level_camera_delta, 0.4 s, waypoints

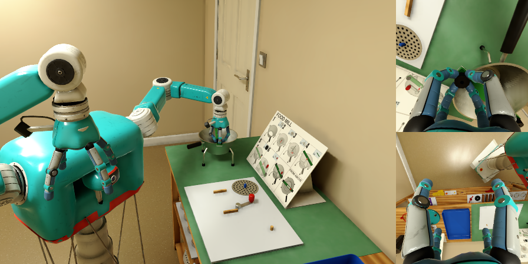R -224 334 516, 0 100 0, 58 0 81, 126, tips 0 -73 123, 72 0 123, 0 72 123, -72 0 123. L 102 668 1346, 0 100 0, -100 0 2, 19, tips 0 17 123, 17 0 122, 0 -16 122, -16 0 123. Base. Camera 830, 0 42 91, 100 0 0

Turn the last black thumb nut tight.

R501500499500500500500 L500499499500511500486t500491495i488500494m500512494r513500493
